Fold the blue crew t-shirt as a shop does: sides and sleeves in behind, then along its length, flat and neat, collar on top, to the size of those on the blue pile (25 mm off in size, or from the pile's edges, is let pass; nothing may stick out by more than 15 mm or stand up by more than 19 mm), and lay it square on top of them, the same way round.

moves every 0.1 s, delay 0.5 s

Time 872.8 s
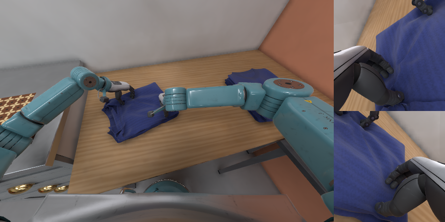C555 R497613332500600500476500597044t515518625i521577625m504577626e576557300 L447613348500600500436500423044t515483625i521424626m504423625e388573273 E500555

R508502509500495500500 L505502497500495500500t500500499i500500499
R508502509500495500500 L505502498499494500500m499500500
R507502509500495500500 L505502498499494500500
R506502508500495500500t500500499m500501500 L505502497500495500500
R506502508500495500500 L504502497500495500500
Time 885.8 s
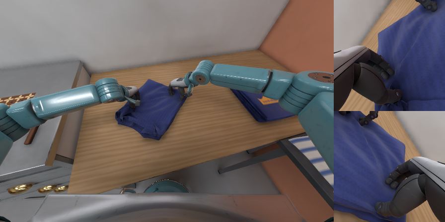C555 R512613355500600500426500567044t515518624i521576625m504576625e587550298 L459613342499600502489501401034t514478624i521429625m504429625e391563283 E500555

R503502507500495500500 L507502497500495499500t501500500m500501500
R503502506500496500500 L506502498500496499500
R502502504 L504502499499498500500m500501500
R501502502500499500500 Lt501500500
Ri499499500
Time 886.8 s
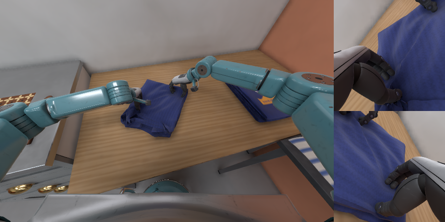C555 R514613360500600500418500557044t515517625i521576626m504577625e585552299 L463613340499600501504501400032t514477624i521430626m504430625e397565286 E500555

R501502504500498500500 L503502499500498500500
R502502506500496500500i501500500 L506502498500496500500
R503502507500495500500t499500499 L507502497499495500500
R503502506500495500500 L507502497499495500500
R502502506500495500500 L507502498500495500500i500501500
R502502507500495500500t499499500i500499500 L507502498500495500500
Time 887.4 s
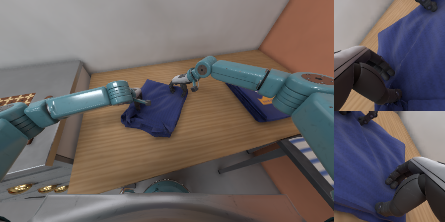C555 R514613361500600500417500556044t515517625i521576625m504577625e585552299 L464613340499600501505501400031t515477624i521430626m504430625e397565286 E500555

R502502507500495500500 L507502497500495500500m500501500
R502502506500495499500 L507502497500495500500
R502502506500495499500 L507502497499495500500
R502502506500495500500m499500501 L507502498499495499500
R502502507500495500500 L508502498500495499500i500502499
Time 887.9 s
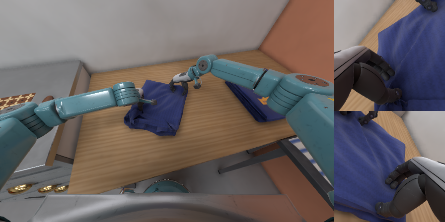C555 R515613364500600500412500548044t515517624i521576625m504577625e581553300 L467613338498600501514501401030t515476624i521431626m504431625e402567288 E500555

R502502507500495500500i500500501 L508502498500495500500
R502502506500495500500t499500501 L508503497500496500500
R502502506500495500500m500501500 L507502498500495500500
R501503506500495500500 L508502498499495500500
R501502506500495500500t499501500 L508502498499495500500
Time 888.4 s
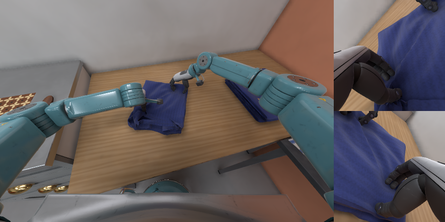C555 R516613367500600500408500540044t515517624i521576625m504576626e577554301 L470613337499600501523501403030t515476624i521431626m504431625e406569290 E500555

R502502506500495499500 L508502497500495500500
R502502505500496499500 L507502498500496500500
Ri499500500
R500502502500499500500i499500499
hold
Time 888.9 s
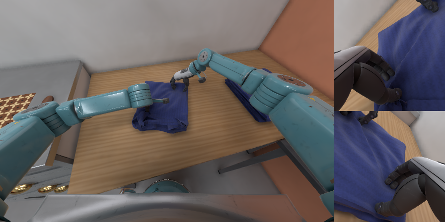C555 R517613370500600500405500531044t515517625i521576626m504576626e571555302 L474613336499600501532501405029t515476624i521432625m504431625e412571292 E500555

Rt500500499i500500499
hold
hold
Rm500500499 B498498502
Rt499500500i501499500 B492492507
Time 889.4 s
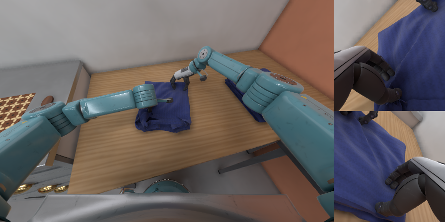C555 R517613371500600500404500527044t515518625i520576625m504576625e567554303 L476613336499600501535501406029t515476624i521432625m504431625e414572292 E500555

L501502499 B484483515
Ri501500501 B475474523
Rt500500501m500501501 B468466529
B462460534
Rt501500501i500499500m500500501 B459456538
B458454539
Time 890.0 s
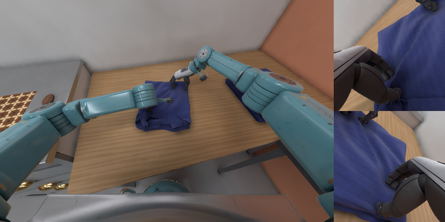C555 R517613371500600500404500528044t514517624i521576625m504576624e567554302 L476613336499600501535501406029t515475624i521432625m504431625e415571292 E500555

B459455539
Rt501499500 B462458536
B466464532
Rm500499500 B472471526
B480479519
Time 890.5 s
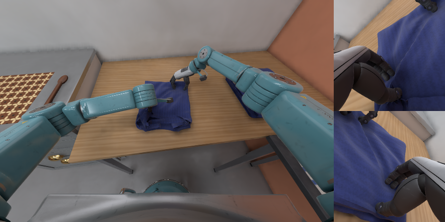C555 R517613371500600500404500528044t514518625i521576626m504577625e567554303 L476613336499600501535501406029t515475624i521432625m504431625e414572292 E500555

Rt501500499 B489488511
hold
hold
hold
Rt501500500
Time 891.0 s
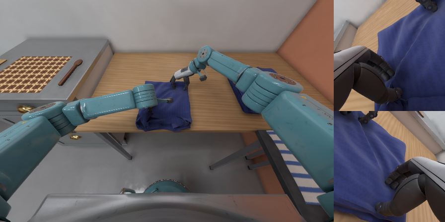C555 R517613371500600500404500527044t515517625i521576626m504576625e566554303 L476613336499600501535501406029t515475624i521432625m504431625e414572293 E500555

Ri500501500m500501500
hold
hold
R500500500t500501501 L500499500
hold
Ri500501500 L500499500
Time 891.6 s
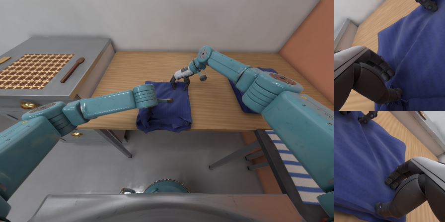C555 R517613371500600500404500527044t516517624i521576625m504576625e567554303 L476613336499600501535501406029t516476624i521432625m504432625e414572292 E500555

Rt499501500m500501500 L500499500
L500499499500501500500
L500500497500503500500
L500500495500504500500
Ri499501500m500501501 L500500495499504499500
L500501494499504499500
L500501494499505500500
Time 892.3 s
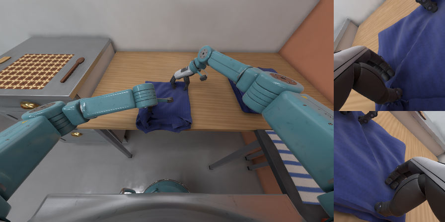C555 R517613371500600500404500527044t515517625i521576625m504576625e567554302 L476612335499600501535501406029t516476624i521432625m504432625e414571292 E500555

L500500493499505500500
L500500493499505500500
Rt500500499i501500500 L500501493499506500500
L500501492499506500500
L500500491499506499500
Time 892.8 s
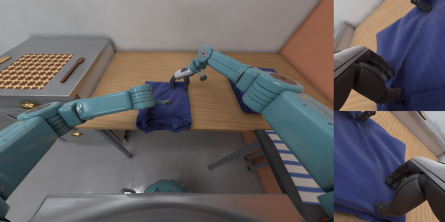C555 R517613371500600500404500527044t515518625i520577625m504577626e567554302 L476612333499600500528500404029t516476624i521432625m504431625e412571291 E500555

L500500491499506499500
Rm499500499 L500500491499507500500
L500501491499507500500
Rt500500501 L500501491499507500500
L500500490498507499500
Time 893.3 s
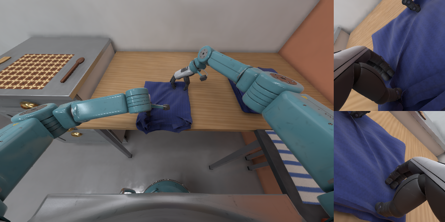C555 R517613371500600500404500527044t515517624i521577625m504577626e567554302 L476612329499600498518499402029t516476624i521432625m504431625e408571290 E500555

Ri500499500m500500501 L499500490498507499500
L499501490499507500500
Rm501500501 L499501490499507500500e492496498
L499501490499507499500
L499500490499507499500
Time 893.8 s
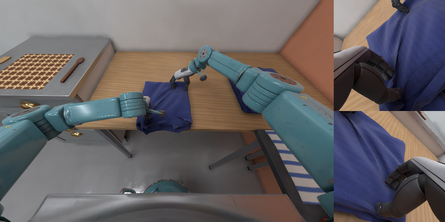C555 R517613371500600500404500527045t515517624i521577625m503576625e567554302 L476612324500600497505497400029t516476624i521432625m504431625e405571288 E500555

L499501490498506500500
L499501491498506500500
L499501491499506500500
L499501491499506500500
L499501491499506500500
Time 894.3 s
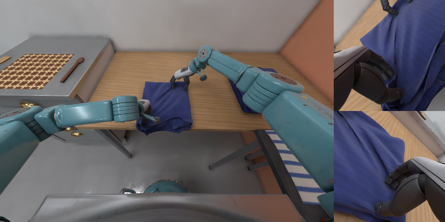C555 R517613371500600500404500527044t515517625i521576625m504576626e567554302 L476612318500600495492495400029t516475624i521432625m504431625e400569286 E500555

Rt500500499m499501499 L499501493499505499500
L499501493499505499500
L499501494499504500500
L500501494499504500500
Ri500500501 L500500494499504500500
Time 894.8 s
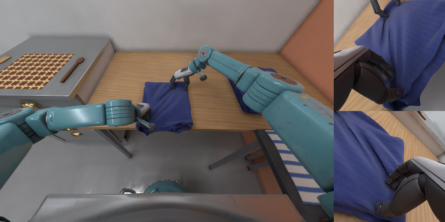C555 R517613371500600500404500527044t515517625i521576625m504576626e567554302 L475612313500600493481493402029t516475624i521432625m504431625e397569284 E500555

Rm500500501 L499501495499503500500
Rt499500501 L499501497499502500500
L500501499
Ri500500499
hold
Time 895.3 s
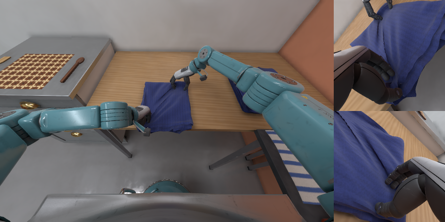C555 R517613371500600500404500527044t515517624i521576625m504577625e567554302 L475612310500600492473492404029t516476624i521432625m504430626e394568283 E500555

hold
Rt500501500m501500500
hold
hold
hold
hold
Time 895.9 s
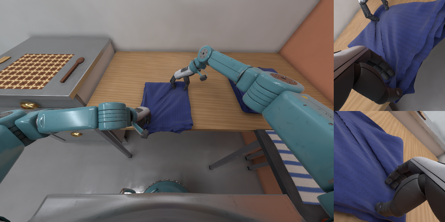C555 R517613371500600500404500527044t515517625i521576625m504576625e567554302 L475612309500600491470492405030t516476624i521432625m504429626e394568282 E500555

Rm499500500
hold
Rt500500499
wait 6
Rt500500501
hold
hold
hold
hold
hold
Ri499500501
Rt500499500
hold
hold
hold
Ri501500499
hold
hold
Ri500501500
hold
Rt500500499
hold
hold
hold
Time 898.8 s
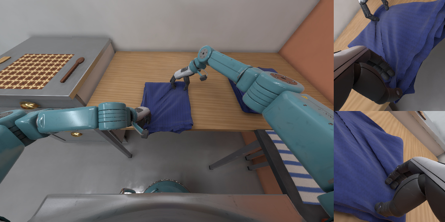C555 R517613371500600500404500527044t515517624i521577625m504576625e567554302 L475612309500600491471492405030t516476624i521432625m504429626e394568282 E500555

hold
Ri500499500
Rt499500501m501500501
R500498501 L500498500
R500494500 L499495500
R500491500 L499492500t499502500i500497500m500499499
R501490499m499500499 L499491500t499505500i500493500m500495499
R502489499t501500500 L497491501m500495500
R504489497501501500500 L496491501501500500500t500503500
R507491496502503500500 L494491502502501500500
R509492493502505501500 L492492503503502500500
R511492492502506501500 L489493503503503500500
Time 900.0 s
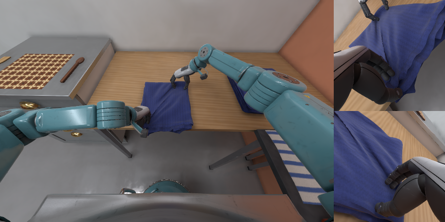C555 R517610371500600500404500527044t515517625i521576625m505576626e569553302 L474610309500600491470491405031t515477624i521431625m504430625e394567283 E500555

R512493491502506501500 L488493503504503500500
R513493490502506500500 L487493504504503500500
R513493490502506500500 L487494504504503500500e485489489
R513493490502506501500 L487494504504503500500
R513493490502506501500 L487493504504503500500
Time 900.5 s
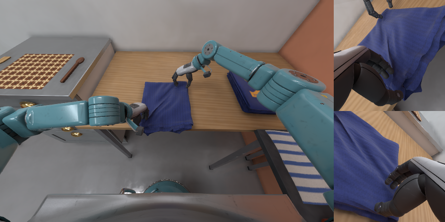C555 R521605369500600503405499532044t515517625i521576625m504576625e580551300 L471605310500600494469494405040t515480624i521425625m504426625e390564281 E500555

R514493490502506501500 L487493504504503500500
R513493491502506500500e521491489 L487494504504503500500
R512493491502506500500 L488494503503503500500
R512493492502506501500 L488494503503502500500
R512494492502505501500 L489494503503502500500
